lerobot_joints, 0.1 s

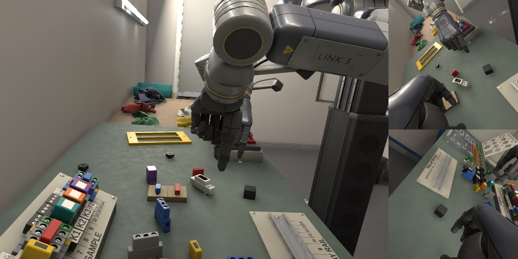R joints 10 61 -97 106 47 -58 23, 285 135 935, -1 -1 -100, 19 98 -1, 26, tips 15 19 124, 15 75 125, 6 44 74, -10 40 66, -22 40 60. L joints 83 73 -83 84 110 -94 -88, 382 370 1003, 0 0 -100, 0 100 0, 21, tips 15 -21 124, 15 -72 126, 6 -43 74, -10 -40 66, -21 -39 60. Torso joints 647. Base. Camera 470 817 1179, -8 -96 -28, -99 6 8
{"right_j1.pos": 9.5, "right_j2.pos": 60.7, "right_j3.pos": -97.0, "right_j4.pos": 106.2, "right_j5.pos": 46.9, "right_j6.pos": -57.5, "right_j7.pos": 22.5, "right_grip.pos": 27, "right_thumb_x.pos": 15.3, "right_thumb_y.pos": 18.6, "right_thumb_z.pos": 124.1, "right_index_x.pos": 15.0, "right_index_y.pos": 75.1, "right_index_z.pos": 125.2, "right_middle_x.pos": 6.1, "right_middle_y.pos": 43.5, "right_middle_z.pos": 74.3, "right_ring_x.pos": -10.0, "right_ring_y.pos": 39.9, "right_ring_z.pos": 65.8, "right_little_x.pos": -21.6, "right_little_y.pos": 39.5, "right_little_z.pos": 59.6, "left_j1.pos": 82.8, "left_j2.pos": 73.3, "left_j3.pos": -82.8, "left_j4.pos": 83.8, "left_j5.pos": 109.5, "left_j6.pos": -94.5, "left_j7.pos": -87.7, "left_grip.pos": 22, "left_thumb_x.pos": 15.2, "left_thumb_y.pos": -21.3, "left_thumb_z.pos": 124.3, "left_index_x.pos": 15.0, "left_index_y.pos": -72.3, "left_index_z.pos": 125.7, "left_middle_x.pos": 6.1, "left_middle_y.pos": -43.3, "left_middle_z.pos": 74.2, "left_ring_x.pos": -9.7, "left_ring_y.pos": -39.9, "left_ring_z.pos": 66.1, "left_little_x.pos": -20.9, "left_little_y.pos": -38.7, "left_little_z.pos": 59.8, "t1.pos": 647.2, "forward.pos": 0.0, "left.pos": 0.0, "turn_left.pos": 0.0}

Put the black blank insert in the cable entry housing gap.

{"right_j1.pos": -2.1, "right_j2.pos": 59.4, "right_j3.pos": -93.5, "right_j4.pos": 97.3, "right_j5.pos": 42.6, "right_j6.pos": -57.3, "right_j7.pos": 28.3, "right_grip.pos": 27, "right_thumb_x.pos": 15.5, "right_thumb_y.pos": 18.5, "right_thumb_z.pos": 124.1, "right_index_x.pos": 15.0, "right_index_y.pos": 75.1, "right_index_z.pos": 125.1, "right_middle_x.pos": 6.1, "right_middle_y.pos": 43.5, "right_middle_z.pos": 74.5, "right_ring_x.pos": -10.0, "right_ring_y.pos": 39.8, "right_ring_z.pos": 65.7, "right_little_x.pos": -21.4, "right_little_y.pos": 39.5, "right_little_z.pos": 59.7, "left_j1.pos": 82.8, "left_j2.pos": 73.0, "left_j3.pos": -83.0, "left_j4.pos": 83.8, "left_j5.pos": 109.3, "left_j6.pos": -94.3, "left_j7.pos": -87.8, "left_grip.pos": 22, "left_thumb_x.pos": 15.0, "left_thumb_y.pos": -21.3, "left_thumb_z.pos": 124.3, "left_index_x.pos": 14.9, "left_index_y.pos": -72.0, "left_index_z.pos": 125.7, "left_middle_x.pos": 5.7, "left_middle_y.pos": -43.5, "left_middle_z.pos": 74.2, "left_ring_x.pos": -9.7, "left_ring_y.pos": -40.0, "left_ring_z.pos": 65.8, "left_little_x.pos": -20.6, "left_little_y.pos": -38.6, "left_little_z.pos": 59.8, "t1.pos": 649.6, "forward.pos": 0.1, "left.pos": -0.1, "turn_left.pos": 0.0}
